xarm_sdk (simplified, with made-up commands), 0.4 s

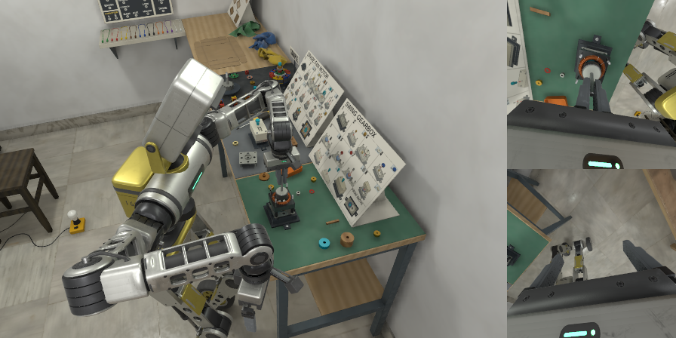R 380 -309 292, 0 0 -100, 0 -100 0, 110. L 324 197 177, 0 0 -100, -86 -50 0, 8. Base. Camera 513 -693 1055, -23 71 -67, 96 26 -5
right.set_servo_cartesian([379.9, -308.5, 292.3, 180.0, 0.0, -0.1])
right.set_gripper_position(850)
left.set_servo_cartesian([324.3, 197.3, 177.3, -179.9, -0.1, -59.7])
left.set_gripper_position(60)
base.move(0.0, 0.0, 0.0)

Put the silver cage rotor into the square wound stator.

right.set_servo_cartesian([379.8, -308.6, 292.3, 180.0, 0.0, -0.1])
left.set_servo_cartesian([323.9, 197.2, 163.6, -180.4, 0.0, -59.7])
left.set_gripper_position(1)
